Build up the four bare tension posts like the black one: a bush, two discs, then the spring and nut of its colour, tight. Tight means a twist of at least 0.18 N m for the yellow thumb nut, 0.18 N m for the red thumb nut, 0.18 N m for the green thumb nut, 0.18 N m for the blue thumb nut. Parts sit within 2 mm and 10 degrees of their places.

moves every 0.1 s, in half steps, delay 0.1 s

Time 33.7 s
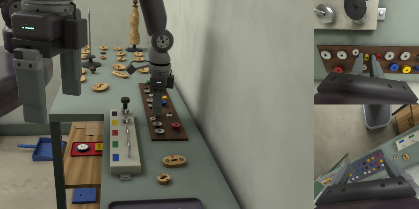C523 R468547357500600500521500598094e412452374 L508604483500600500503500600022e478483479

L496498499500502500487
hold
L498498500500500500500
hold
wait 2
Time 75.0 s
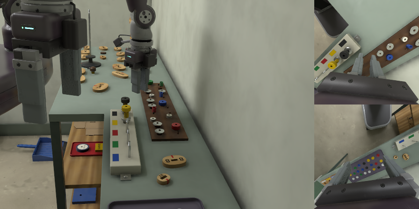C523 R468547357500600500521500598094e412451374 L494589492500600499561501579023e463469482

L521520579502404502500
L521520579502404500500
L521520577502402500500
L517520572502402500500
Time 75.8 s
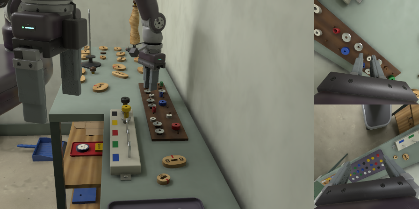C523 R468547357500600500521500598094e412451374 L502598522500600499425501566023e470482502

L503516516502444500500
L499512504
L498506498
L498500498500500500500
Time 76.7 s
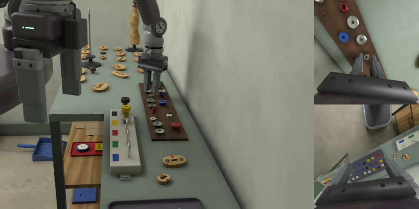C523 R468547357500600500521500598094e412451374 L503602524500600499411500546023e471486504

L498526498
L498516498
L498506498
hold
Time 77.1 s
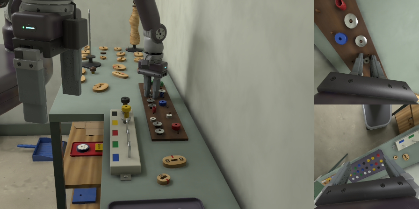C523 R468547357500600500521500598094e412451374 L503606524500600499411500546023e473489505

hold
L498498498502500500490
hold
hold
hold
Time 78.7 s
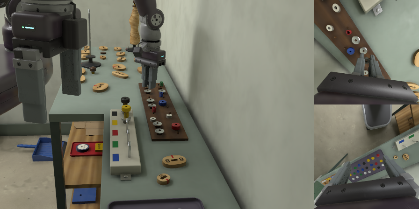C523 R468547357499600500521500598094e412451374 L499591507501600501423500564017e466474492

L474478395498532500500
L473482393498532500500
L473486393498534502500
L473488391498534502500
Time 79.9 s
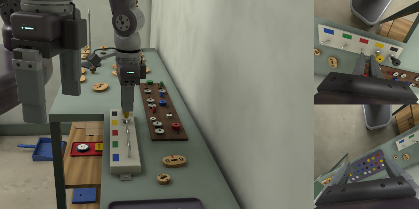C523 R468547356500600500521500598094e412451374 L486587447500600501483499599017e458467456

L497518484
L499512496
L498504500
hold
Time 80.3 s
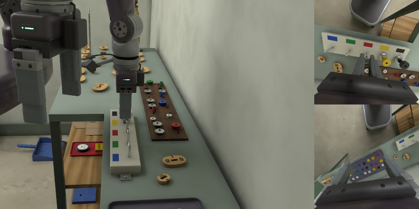C523 R468547356500600500521500598094e412451374 L486590444500600500486500599017e460468454

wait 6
L498498502
hold
hold
L500500500
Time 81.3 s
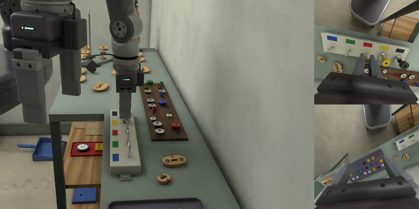C523 R468547356500600500521500598094e412451374 L486590445500600500486500599017e460468454

hold
hold
L498502502
L498508502
L498516500
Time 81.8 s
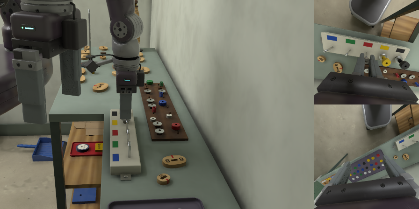C523 R468547356500600500521500598094e412451374 L486590445500600500486500599017e461469454

L498518500
L498516500
L498512500
L498506500
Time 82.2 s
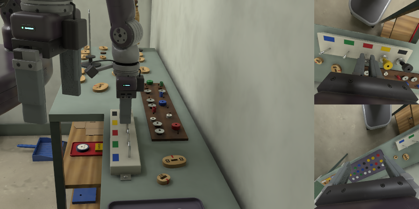C523 R468547356500600500521500598094e412451374 L486594445500600500486500599017e463472453

hold
hold
L498518500
L498538500
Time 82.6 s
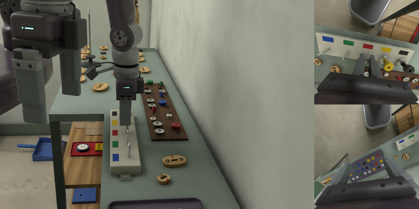C523 R468547356500600500521500598094e412451374 L486595445500600500486500599017e464473453

L498538502
L500522502500500500510
L498510500
L498502500
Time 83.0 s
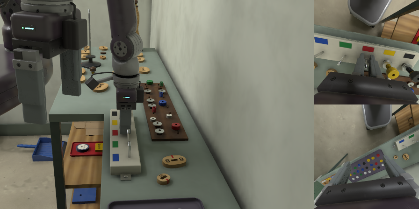C523 R468547356500600500521500598094e412451374 L486602445500600500486500599027e468478451

hold
hold
hold
L498476500
L498452502
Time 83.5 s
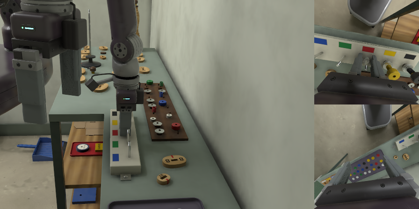C523 R468547356500600500521500598094e412451374 L486602445500600500486500599027e467476452

L499424506
L501406516500500500513
L505410542
L509428570
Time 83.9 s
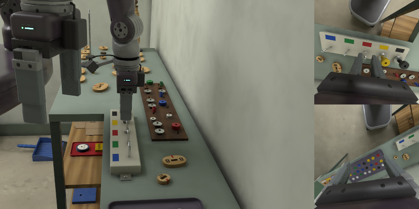C523 R468547356500600500521500598094e412451374 L486588446500600500486500599032e459467456

L513452591
L516470603
L517486607
L517496609
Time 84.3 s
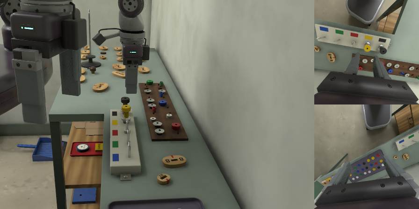C523 R468547356500600500521500598094e412451374 L489576466500600499486501599040e452460470

L517506611502500500500
L515512611
L515518609
L515522609502500500500
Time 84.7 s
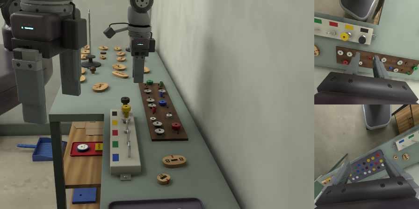C523 R468547356500600500521500598094e412451374 L493577489500600499487501599040e456463481

L517528607
L516532605
L514536603
L513540601
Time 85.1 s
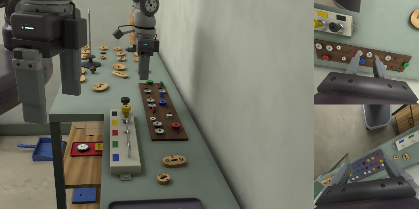C523 R468547357500600500521500598094e412451374 L496584511500600499487501599040e461470495

L514546593
L512550585
L508550566
L506546546
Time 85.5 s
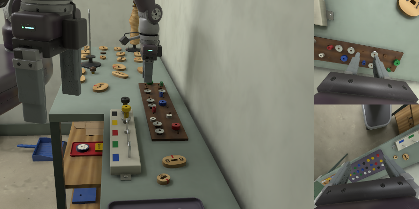C523 R468547357500600500521500598094e412451374 L499593529500600499487501599040e466481506

L503538522
L500526508
L498514500
hold
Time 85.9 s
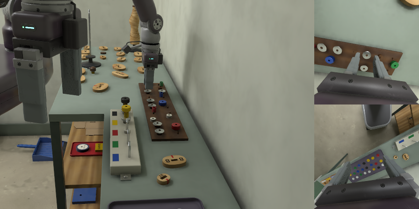C523 R468547357500600500521500598094e412451374 L500600534500600500487500599040e468486509

hold
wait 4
L498496498
hold
hold
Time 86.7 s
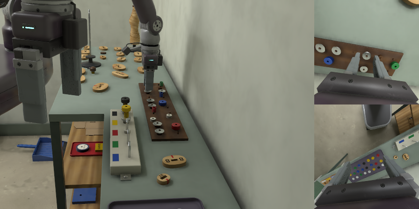C523 R468547357500600500521500598094e412451374 L500601534500600500487500599040e468486509

hold
L498510498
L498520498
L498520498
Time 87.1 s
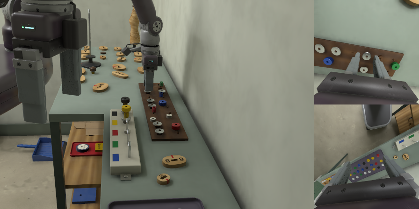C523 R468547357500600500521500598094e412451374 L499603533500600500487500599040e469488510

L498512498
L498506498
hold
hold
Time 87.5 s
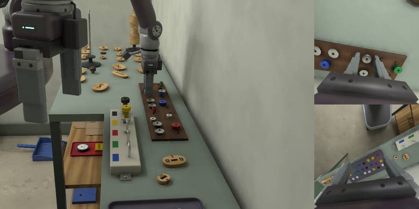C523 R468547357500600500521500598094e412451374 L499605533500600500487500599040e469489510

L500496500500500500484
hold
L498498498
hold
L498498498
L498498498500500500496
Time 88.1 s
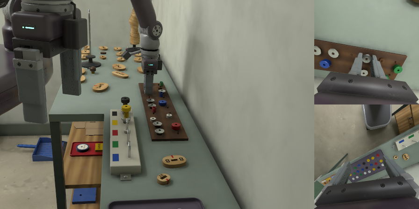C523 R468547357500600500521500598094e412451374 L499605533500600500487500599026e469489510

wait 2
L499476496
L498454488
L492448453
L484456414
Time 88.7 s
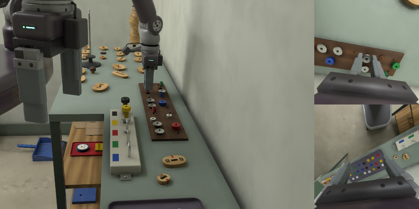C523 R468547357499600500521500598094e412451374 L499598530500600500486500599026e467483506

L481464392
L482470387
L482476385
L480478386
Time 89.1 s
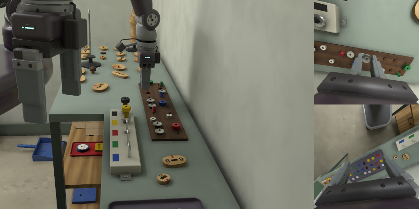C523 R468547357499600500521500598094e412451374 L496592507500600501486499599026e465474492

L480478388
Re500502500 L480480388e493472436
L482482385
L482484385
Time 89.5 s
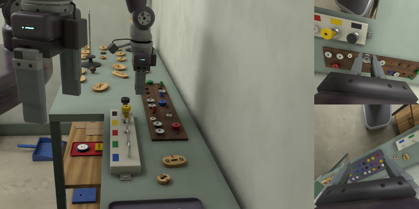C523 R468547357499600500521500598094e412451374 L493588483500600501487499599026e463468478

L482486385
L482488385
L483492389498500500500
L484496395
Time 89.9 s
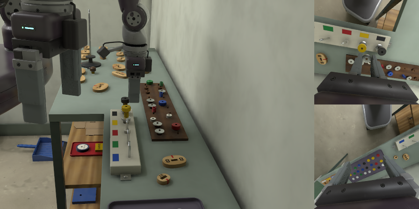C523 R468547356499600500521500598094e412451374 L490586462500600501487499599026e461466467

L486506413
L490514433
L494520460
L497520484
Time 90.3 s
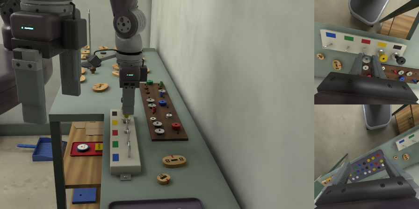C523 R468547356500600500521500598094e412451374 L488588445500600501487499599026e460468455

L497514497
hold
hold
hold
hold
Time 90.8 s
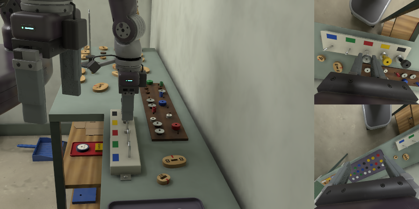C523 R468547356500600500521500598094e412451374 L487590445500600500487500599026e461469454

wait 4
L500500502
hold
hold
hold
Re494510501 L498504500e495508503
L498510502
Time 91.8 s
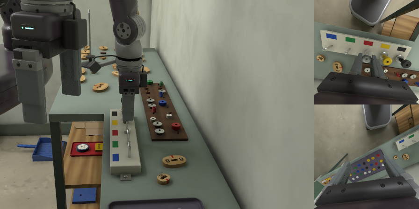C523 R468547356500600500521500598094e412452374 L488590445500600500487500599026e461470454

L498514502
L498516500
L498518500
L500512500
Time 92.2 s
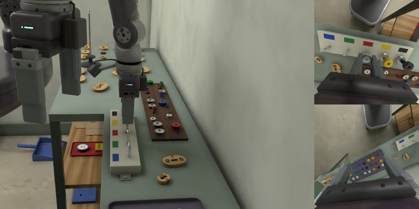C523 R468547356500600500521500598094e411453374 L488594445500600500487500599026e463472454

L500506500
hold
hold
hold
